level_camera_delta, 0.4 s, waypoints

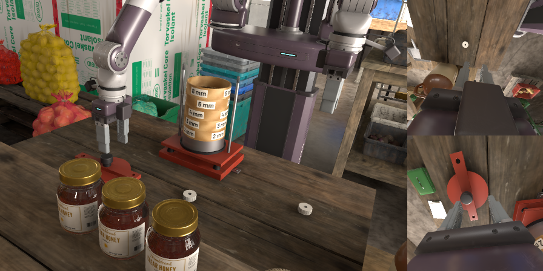R -200 399 760, 0 100 0, 46 1 89, 60. L 301 221 686, 0 100 0, 50 0 86, 28. Base. Camera 1241, 4 42 90, 100 -9 0

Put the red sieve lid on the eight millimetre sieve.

R500500500500500500500 L499500500500500499500 B523494500
